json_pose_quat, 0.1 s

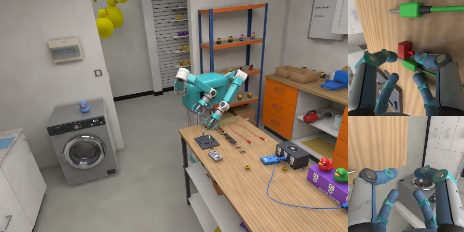R 329 -252 145, -1 -71 -71, -72 -48 49, 40, tips 0 -27 123, 27 0 123, 0 27 123, -27 0 123. L 397 -169 27, -1 -71 -71, -68 52 -51, 39, tips 0 27 123, 27 0 123, 0 -26 123, -27 0 123. Base. Camera 1867 -957 927, -86 28 -43, 35 93 -9
{"right": {"position": [0.329, -0.252, 0.145], "rotation": [0.354, 0.849, -0.364, 0.145], "gripper": 0.040, "thumb": [0.000, -0.027, 0.123], "index": [0.027, 0.000, 0.123], "middle": [0.000, 0.027, 0.123], "ring": [-0.027, 0.000, 0.123]}, "left": {"position": [0.397, -0.169, 0.027], "rotation": [0.146, 0.337, -0.860, 0.354], "gripper": 0.039, "thumb": [0.000, 0.027, 0.123], "index": [0.027, 0.000, 0.123], "middle": [0.000, -0.026, 0.123], "ring": [-0.027, 0.000, 0.123]}, "base": [0.000, 0.000, 0.000]}

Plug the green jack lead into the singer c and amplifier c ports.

{"left": {"position": [0.397, -0.172, 0.023], "thumb": [0.000, 0.026, 0.123]}}
